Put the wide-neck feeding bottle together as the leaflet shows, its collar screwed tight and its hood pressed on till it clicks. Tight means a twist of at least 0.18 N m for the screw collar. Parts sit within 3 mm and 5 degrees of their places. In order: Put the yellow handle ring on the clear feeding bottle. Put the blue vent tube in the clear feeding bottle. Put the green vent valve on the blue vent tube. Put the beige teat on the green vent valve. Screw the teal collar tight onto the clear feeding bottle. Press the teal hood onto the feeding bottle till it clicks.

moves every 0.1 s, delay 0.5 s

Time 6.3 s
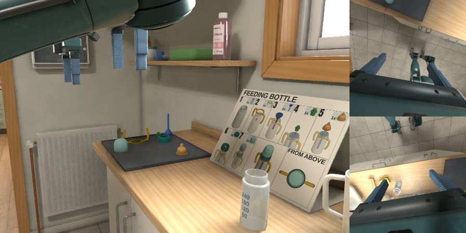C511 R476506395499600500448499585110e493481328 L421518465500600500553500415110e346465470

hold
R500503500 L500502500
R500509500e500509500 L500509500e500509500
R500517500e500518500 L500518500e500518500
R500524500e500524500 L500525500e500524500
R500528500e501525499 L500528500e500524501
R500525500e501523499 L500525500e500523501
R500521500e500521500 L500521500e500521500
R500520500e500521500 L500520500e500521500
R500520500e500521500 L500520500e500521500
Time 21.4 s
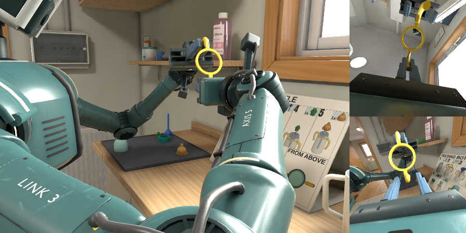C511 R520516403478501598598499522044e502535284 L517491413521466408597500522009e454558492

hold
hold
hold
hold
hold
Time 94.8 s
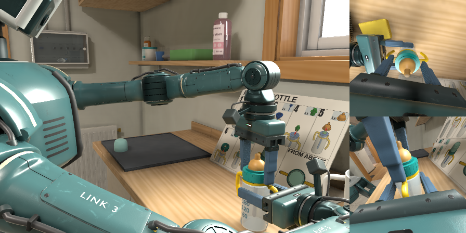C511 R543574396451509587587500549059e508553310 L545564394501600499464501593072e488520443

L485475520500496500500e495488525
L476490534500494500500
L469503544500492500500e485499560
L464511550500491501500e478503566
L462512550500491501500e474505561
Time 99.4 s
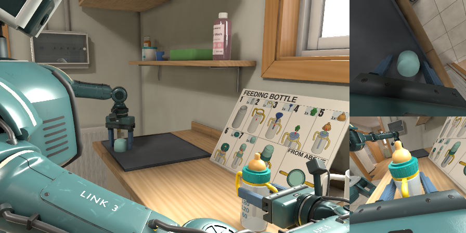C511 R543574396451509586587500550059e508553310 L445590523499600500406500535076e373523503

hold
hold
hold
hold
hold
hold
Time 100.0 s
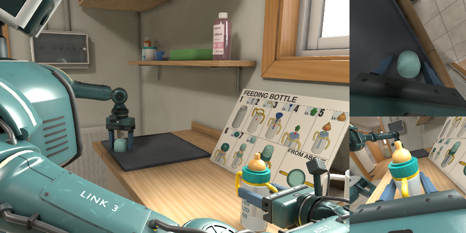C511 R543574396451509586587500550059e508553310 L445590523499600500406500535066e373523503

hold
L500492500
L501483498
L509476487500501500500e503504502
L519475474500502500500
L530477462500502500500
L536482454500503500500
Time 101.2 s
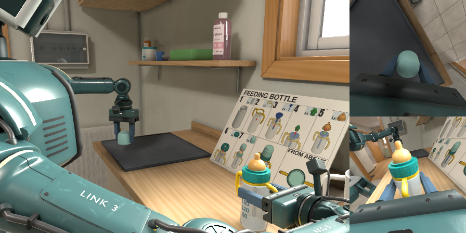C511 R543574396451509586587500550059e508553310 L454578511500600500407500537052e381524507

L539485450500503500500e563497500
L539485450500503499500e565493494
L539484449500503499500
L538484449499503500500
L538484450499503500500
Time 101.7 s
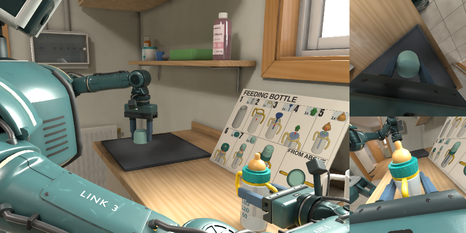C511 R543574397451509586587500550059e508553310 L474570485499600500409499543052e409525513

L538484450499503500500
L538484450500503499500e555488467
L539484449500503499500e551484462
L539484449500503499500
L539484450499503500500
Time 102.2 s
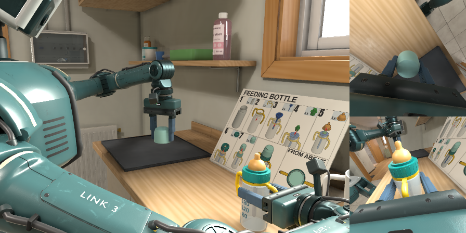C511 R543574397451509586587500550059e508553310 L494562459499600500412499547052e443521507

L538484450499503499500
L539484450500503499500
L539484450500503499500
L539485450500503499500e524485439
L538486451499503499500e518486437
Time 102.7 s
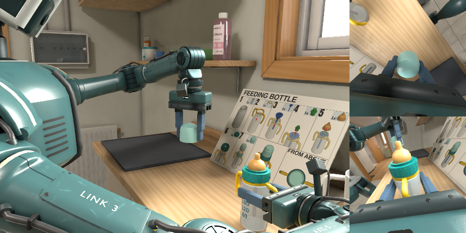C511 R543574397451509586587500550059e508553310 L514553433499600501414499552052e469515486

L535490455499503499500e513491437
L530497463500502499500e508495441
L519507478
L509514492500501499500
L503512501
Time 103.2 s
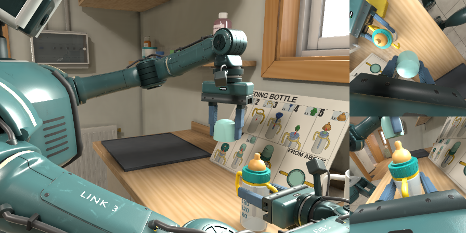C511 R543574397451509586587500550059e508553310 L534545407499600500417499556052e484508455

L501505502
hold
hold
hold
L501501501
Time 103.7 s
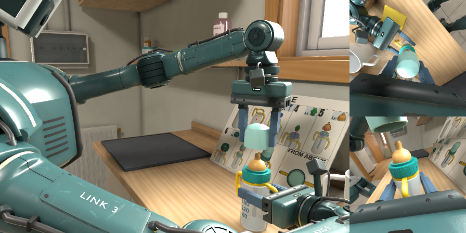C511 R543574396451509586587500550059e508553310 L545547393500600500419500558052e487509439

L501503501
L501505501
L501506501
L501506501
L500506500
L500506500
L500506500
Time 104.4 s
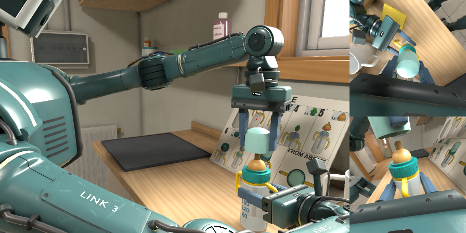C511 R543574396451509586587500550059e508553310 L545548394500600500419500559052e487509439

L500506500
L500506500
L500506500
L500506500
L500506500
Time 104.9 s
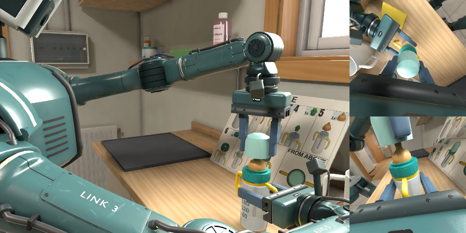C511 R543574396451509586587500550059e508553310 L545551394500600500419500559052e487511440

L500506500
L500506500
L500506500
L501506500
L501506500
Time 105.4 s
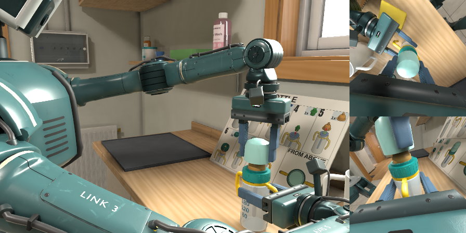C511 R543574396451509586587500550059e508553310 L545554394500600500419500559052e488513441

L500505500
L500505500
L500506500
L500507500
L500508501
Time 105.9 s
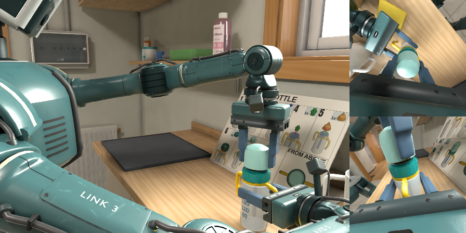C511 R543574396451509586587500550059e508553310 L545558394500600500419500559052e488514441

L500510501
L500511501
hold
hold
hold
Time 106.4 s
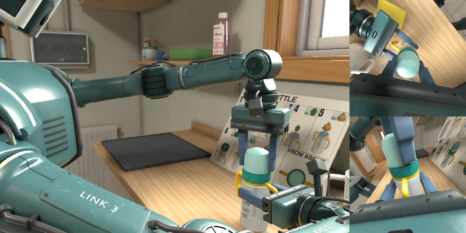C511 R543574396451509587587500549059e508553310 L545559394501600500419501559052e488515442

hold
L500504501
L500501501500500501518
hold
hold
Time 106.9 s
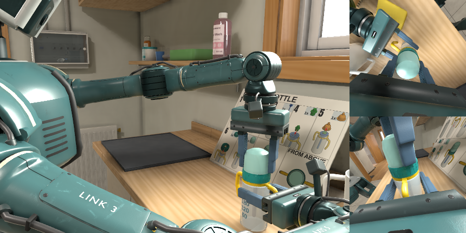C511 R543574396451509587587500549059e508553310 L545560394501600500419501558052e488516442

hold
hold
hold
L500494500
L500486500
L500475501e498483496
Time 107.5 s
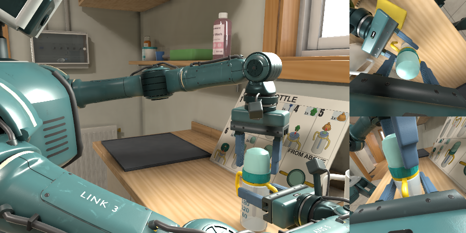C511 R543574397450509586587500550059e508553310 L545560394500600500419500558070e488516442

R501501500500500500523 L499469505
L496470517
L494476530
R502499497 L492482538
R505498491 L491486538
R510497482 L493491529
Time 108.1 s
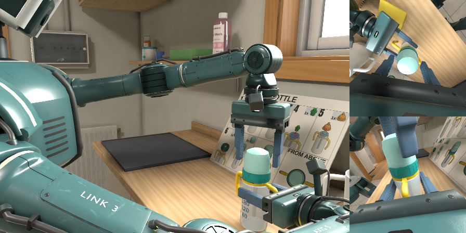C511 R543574396450509586587500550059e508553310 L545553395500600500419500558070e487510441

R513497476 L496495518
R516497472 L498498508
R516496471
R514489475
R512482479
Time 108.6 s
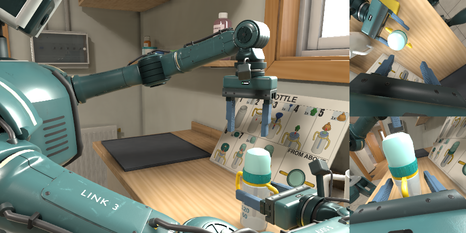C511 R545573394450509586587500550082e508552310 L541542410500600500419500558070e484507456

R509473484 L500500500
R506469489
R503474494
R501483497
R500492498
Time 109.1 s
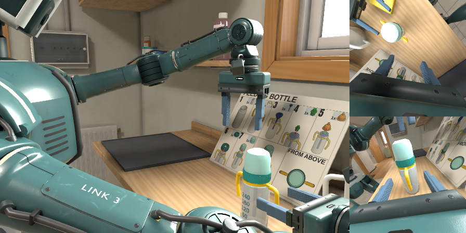C511 R552570380451509586587501550082e510548311 L541541414500600500419500558070e484507458

hold
hold
hold
hold
hold
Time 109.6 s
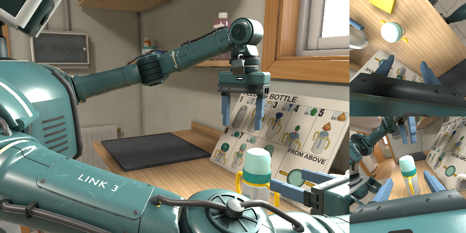C511 R555558376450509586587501550082e511543308 L541541414500600500419500558070e484507458

hold
hold
hold
hold
hold
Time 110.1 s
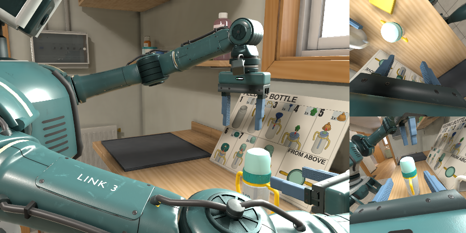C511 R555558376451509586587501550082e511544308 L541541414500600500419500558070e484507458

hold
hold
hold
hold
hold
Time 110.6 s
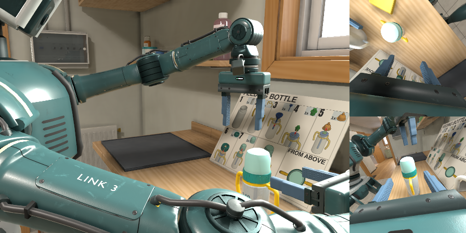C511 R555558376451509586587501550082e511544308 L541541414500600500419500558070e484507458

done
